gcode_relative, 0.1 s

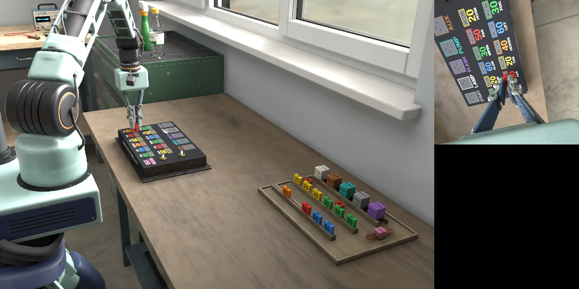R 330 492 89, 1 -1 -100, -100 1 -1, 8. Base. Camera -14 -897 645, 38 83 -41, 91 -42 0

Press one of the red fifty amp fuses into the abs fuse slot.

G91 G1 X0.0 Y0.1 Z-2.5 A0.0 B0.0 C0.0 S0.0
